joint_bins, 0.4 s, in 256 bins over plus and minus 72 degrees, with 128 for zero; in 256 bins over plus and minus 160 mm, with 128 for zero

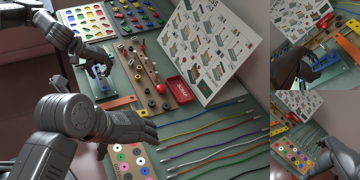R joints 125 73 -92 128 -96 75 -137, 438 -256 246, 0 0 -100, 97 25 0, 96, tips 15 -12 123, 21 106 124, 4 106 125, -13 107 122, -28 104 102. L joints 59 49 -60 132 32 -94 72, 448 175 54, 0 -1 -100, -100 -8 0, 30, tips 15 -23 124, 24 -68 126, 6 -69 125, -10 -42 56, -22 -42 51. Torso joints 175. Camera 377 -574 784, 18 64 -74, 96 -28 -1

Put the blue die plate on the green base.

128 128 128 128 128 128 128 255 128 128 128 128 128 128 128 128 128 128 128 128 128 128 128 126 129 124 126 124 133 129 41 128 128 128 128 128 128 128 128 128 128 128 128 128 128 128 128
